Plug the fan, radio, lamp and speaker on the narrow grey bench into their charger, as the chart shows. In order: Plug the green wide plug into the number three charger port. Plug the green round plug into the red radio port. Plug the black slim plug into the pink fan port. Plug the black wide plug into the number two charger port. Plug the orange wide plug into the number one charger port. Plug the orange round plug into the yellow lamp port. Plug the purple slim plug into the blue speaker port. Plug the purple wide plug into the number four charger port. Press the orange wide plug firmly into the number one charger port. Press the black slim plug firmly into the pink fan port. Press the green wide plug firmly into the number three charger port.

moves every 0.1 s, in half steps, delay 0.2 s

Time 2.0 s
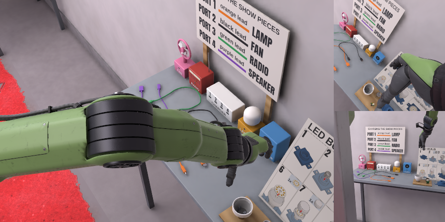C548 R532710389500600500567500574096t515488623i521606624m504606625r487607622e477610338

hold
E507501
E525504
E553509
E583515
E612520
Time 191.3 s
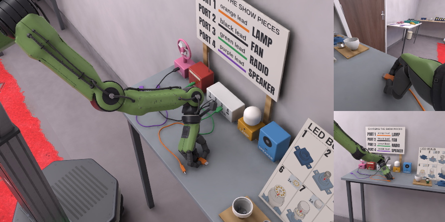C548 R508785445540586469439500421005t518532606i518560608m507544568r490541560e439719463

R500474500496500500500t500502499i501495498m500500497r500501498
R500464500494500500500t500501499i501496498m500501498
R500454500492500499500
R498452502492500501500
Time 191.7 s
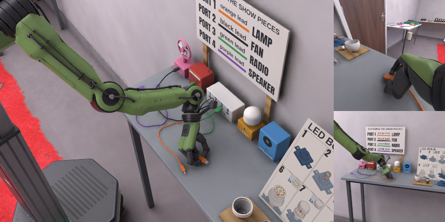C548 R508781445540585467439498421005t518532606i518561608m507544564r490542556e439719461

R500468502
R500488500
hold
hold
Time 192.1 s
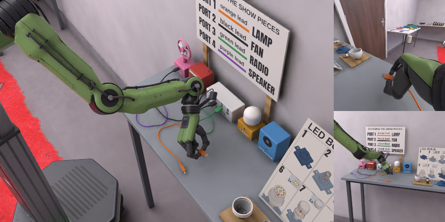C548 R508774445540584463439494421005t518532606i518561608m507545563r490542556e439717459

R496492504498492498500
R493482510496480496500
R489474513494466496500
R487468515494454496500
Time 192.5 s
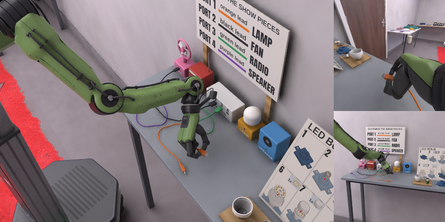C548 R508772446542583464442494419005t518532606i518561608m507545563r490542556e437718455

R487466517492444496500
R487462519492440498500t500502499i500495498
R487460521490438501500t500503498i501494497r500501500
R489460523486440503500t500504498i501493497
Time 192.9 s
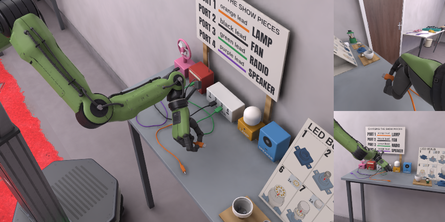C548 R506765449555580478475491404005t518532606i518561608m507545563r490542556e429712439

R491458523482440505500t501505497i502492496
R491460523480444507500t501506497i502491495m500500499
R491468521479456509500t501507497r500500499
R495478516484468507500
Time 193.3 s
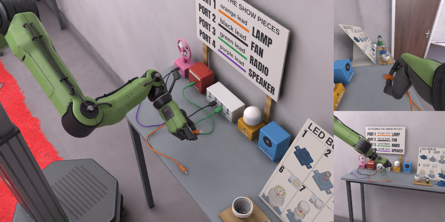C548 R504756455559580495519479404005t518532606i518560608m507545563r490543556e430696425

R497488510492482503500t501505497i501492496
Rt500502498i500495497
R500500500t500501499i500496498
Rm500500501r500500501
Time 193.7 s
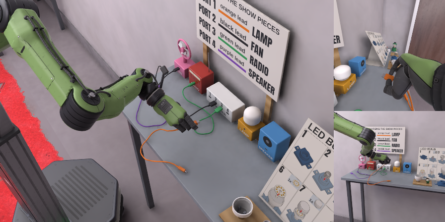C548 R502752458557582499539472412005t518532606i518560608m507545562r490543555e433688423

hold
B500500507
B500500522
R500500502 B500500541
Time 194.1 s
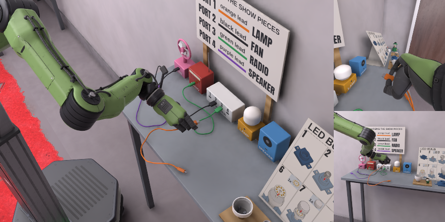C548 R503752458557582499539472412005t518532606i518561608m507545563r490543556e433688424

B500500554
R501498506 B500500560
B500500557
B500500546
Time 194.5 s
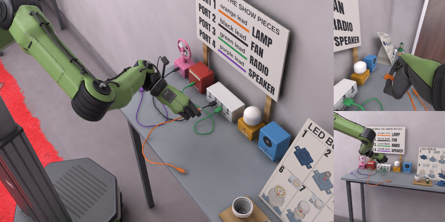C548 R507752478556582506550472418005t518532606i518561608m507545563r490543556e444689438

R499500498 B500500528
R499500496
hold
R499500496
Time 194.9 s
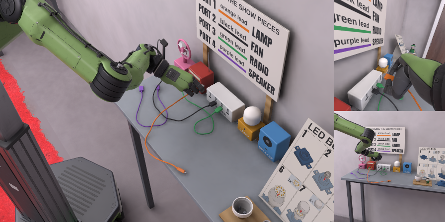C548 R509752499555582512559472424005t518532606i518560608m507545563r490543556e449689448

hold
hold
hold
R498520506505498504500t500502499i501495497
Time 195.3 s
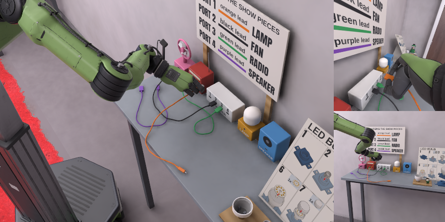C548 R509752497555582512559472424005t518532606i518561608m507545563r490543556e449688447

R499542510512498510500t500504498i501493496
R497560516517498514500
R498572520520496517500t500506498i501492497
R501576523520496517500t501507497i502490496
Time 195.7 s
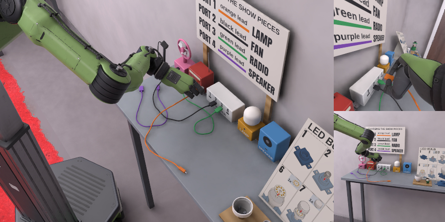C548 R509758499551584517560479423005t518532606i518560608m507545563r490543556e446695447

R507572525517498514500t501509496i502489494m500500499
R514556523512498510500t501511495i503487493r500500499
R519534519505498506500t501513494i503486492
R515516511t502514493i503485491
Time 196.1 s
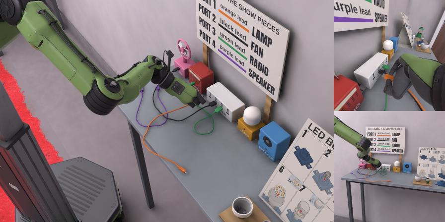C548 R509774504541586530563496423005t518532606i518560608m507545563r490543556e439707451

Rt502513493i500486491
R500498500500500500500t502508496i498491494
R499498497i502491496
Rt501508496
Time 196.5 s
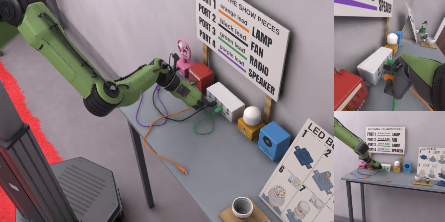C548 R512777506540587531564498423005t518532607i518560608m507545562r490543555e438710453

hold
hold
hold
R507500504497504501500
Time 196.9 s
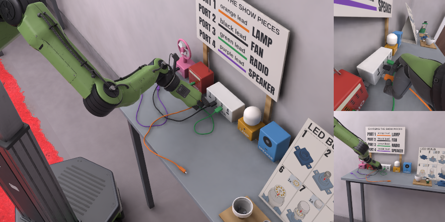C548 R512777506540587531564498423005t518532607i519560609m507545562r490543555e438710453

R515500507495508503500
R515502507495506503500
R508502507
Rt500509496i501490495
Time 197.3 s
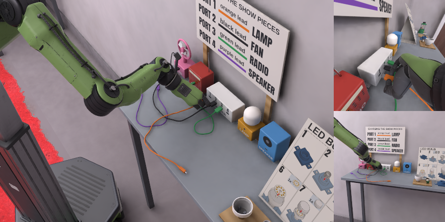C548 R514777507540588527561497421005t518532607i519559609m507545562r490543555e439713457

Rt501511495i502488494
Rt501509496i502490495
Rt501511495i502488494
Rt501510495i501490494
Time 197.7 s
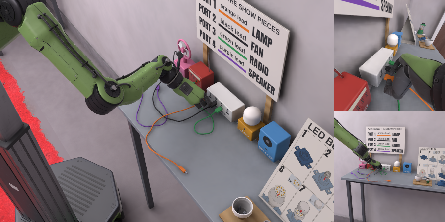C548 R514777507539588527561497421005t518532607i519559609m507545562r490543555e439713458

Rt501508496i501491495
Rt501509496i502490495
R502502501t501508496i502491495
R504504501
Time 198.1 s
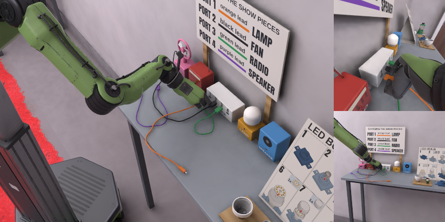C548 R514777507539588527561497421005t518532607i518559609m507545562r490543555e439713458

R505504504t501509496i502490495
R505502504t501511495i502489494
R505502504t501512494i502487493
R505502506t502514493i502486492
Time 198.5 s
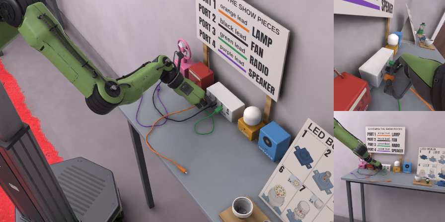C548 R515777507539588527561497421005t518532607i519559609m507545562r490543555e439713458

R506502508t502515492i501484490
R509502511t503516491i499484489
R510500516
R512500514499500502500t506516492
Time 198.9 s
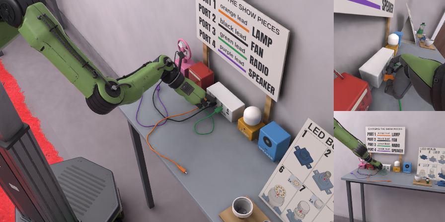C548 R516778508539588527561497421004t515533606i524559609m507545562r490543555e439714459

Rt507515492
R511504512
hold
hold
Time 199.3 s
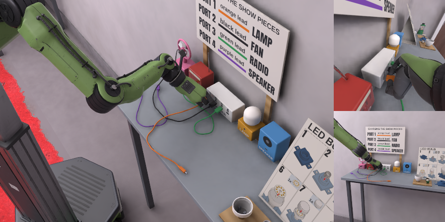C548 R516777509539588526561497421004t515533606i519560609m507545562r490543555e439715461

R505502506
R500500500500500500500
R493498496
R486498491501500498500
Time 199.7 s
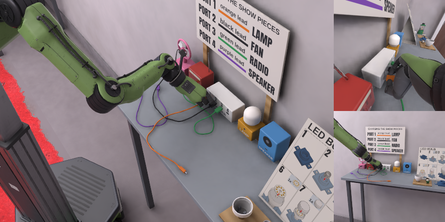C548 R516777509539588526561496421005t516533606i519560609m507545562r490543555e439714460

R483500486t503514492i502485491
R483498488503500499500t501510495i501489494
R487500494t501508497i500491496
hold
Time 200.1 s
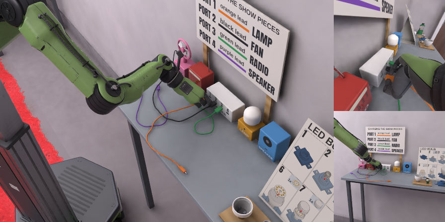C548 R513777507540588526561496421005t519532607i521559609m507545562r490543555e439712456

Rt501508496i501492496
R500500500
hold
hold
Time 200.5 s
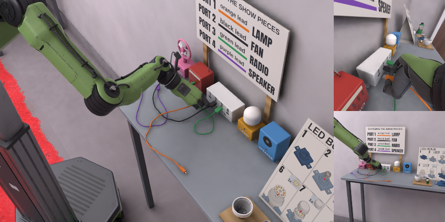C548 R512777506540588527561497421005t520532607i518559609m507545562r490543555e438712456

hold
R488500492
R472500481
R458498472
R454498465
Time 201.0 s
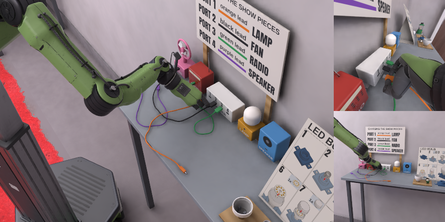C548 R511777505540588527561496421005t520532607i518559609m507545562r490543555e438710453

R475500459499500497500t499509496
R504502453499498496500
R526504451499498496500
R533502448499500496500
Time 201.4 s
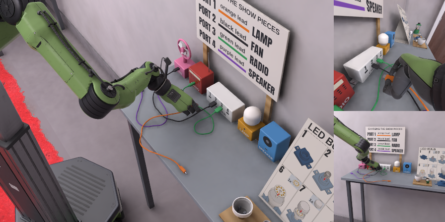C548 R504777497541587527561495421005t519532607i518559609m507545562r490543555e439702445

R533500448499500496500
R533500448499498496500
R534500446501498496500
R536500446
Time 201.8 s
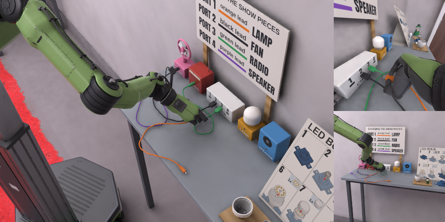C548 R511777485544585527561493421005t519532607i518559609m507545562r490543555e442694443

R536500446501498498500
R533502449
R525516462501500503500
R516530476501500504500
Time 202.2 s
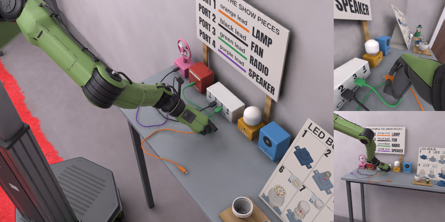C548 R519777474546584528563492422005t519532607i518559609m507545562r490543555e445688442

R507536490t500509495i502491495
R503530499499502504500t500511494i502490494
R500518500t500509495i502492496
hold
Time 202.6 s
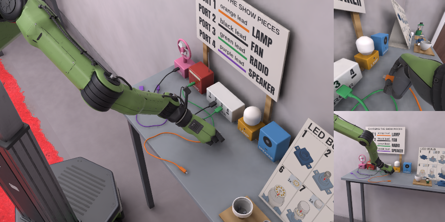C548 R522784469543585529563494422005t519532607i518559609m507545562r490543555e441696443

Ri502490495
Rt500508496i501491495
Rt499509496
Rt499505498i500495497m500500503r500499503
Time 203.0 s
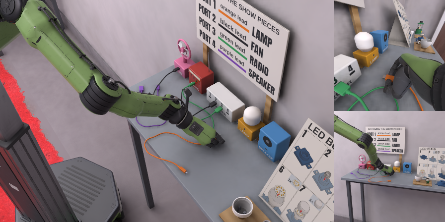C548 R522785469543586528562494422005t519532607i519559609m507545562r490543555e441697444

Rt499498499i500503499m500499506r500497506
Rt498494499i499509499m500501508r500499507
Rt498493500i499510499m500500506r500498508
Rt498492501i499508500m500500506
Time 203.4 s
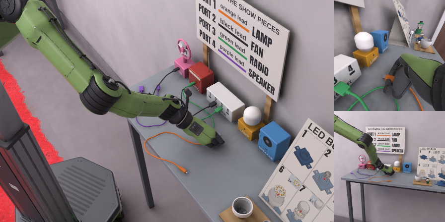C548 R522785469543586528562494422006t519531606i518561608m507544567r490541559e441697444

Rt498493501i500503500
Rt497493501r500500501
Ri500499500
hold
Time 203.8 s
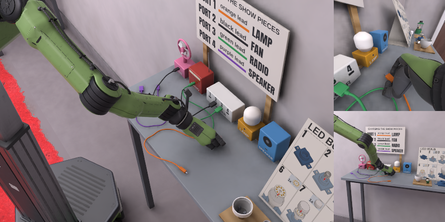C548 R522785469543586528562495422016t519526605i517570607m507544574r490540566e441697444

Rt496496501
hold
Rt495496501
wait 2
R499484502501498498500t495496501
R496466499499498496500t494495501
R497446497494498494500t496497502
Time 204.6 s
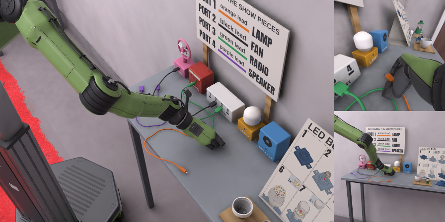C548 R521785469543586529562495422017t518525605i517569607m507544574r490540566e441695443

R495440496490496493500t502502501
R492450500483496493500t504504500
R491466501481498494500
R496482501487498496500
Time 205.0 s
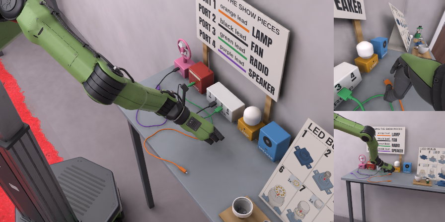C548 R520774468546585526564488424020t514522607i517569607m507544574r490540566e449680443

hold
hold
hold
hold
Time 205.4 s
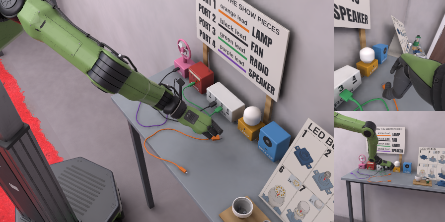C548 R520771468548586519564481426017t517525607i517569607m507544574r490540566e451678444

R494492498494502498500
R487486494489502496500
R478488489487504496500
R472494483488504498500
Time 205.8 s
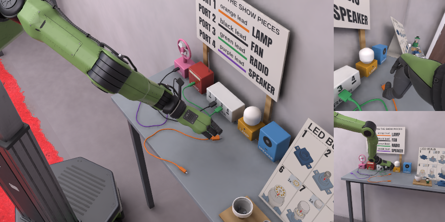C548 R518770467549586515563477426017t517525607i517569607m507544574r490540566e451677444

R471498485490504499500
R478498489492502500500
R488500492
hold
